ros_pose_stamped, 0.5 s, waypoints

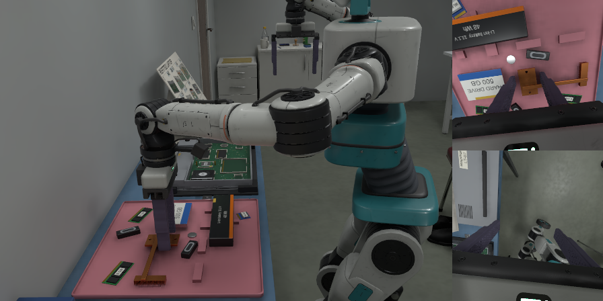R 299 -379 219, 0 0 -100, -96 -29 0, 128. L 409 459 25, 0 0 -100, -28 96 0, 57. Base. Camera 19 1152 503, 32 -88 -35, -94 -32 -4
right_pose: {position: {x: 0.2991, y: -0.3786, z: 0.2189}, orientation: {x: -0.802, y: 0.597, z: 0.001, w: 0.000}}
right_gripper: {position: 0.1280}
left_pose: {position: {x: 0.4087, y: 0.4594, z: 0.0251}, orientation: {x: -0.144, y: 0.990, z: 0.001, w: 0.002}}
left_gripper: {position: 0.0567}
base: {forward: 0.0000, left: 0.0000, turn_left: 0.000}

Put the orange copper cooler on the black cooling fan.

right_pose: {position: {x: 0.2989, y: -0.3786, z: 0.2188}, orientation: {x: -0.802, y: 0.597, z: 0.001, w: 0.000}}
left_pose: {position: {x: 0.4088, y: 0.4593, z: 0.0233}, orientation: {x: -0.144, y: 0.990, z: 0.000, w: 0.003}}
left_gripper: {position: 0.0257}
